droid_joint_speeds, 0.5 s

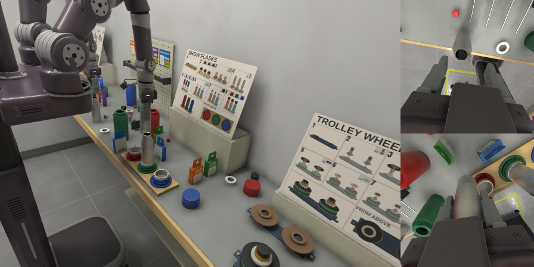R joints -14 37 13 122 1 9 34, 363 -110 195, -1 0 -100, -36 -93 0, 47. L joints 29 10 49 112 3 10 -32, 287 313 202, -1 -1 -100, 1 -100 1, 68. Torso joints 855. Base. Camera -97 -918 598, 63 62 -46, 74 -67 10

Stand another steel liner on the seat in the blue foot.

[0.59, -0.43, -0.13, 0.20, 0.05, 0.36, -0.86, 0.61, 0.04, 0.06, 0.02, -0.06, 0.01, -0.01, -0.05, 0.28, 0.000, 0.000, 0.000, 0.000]
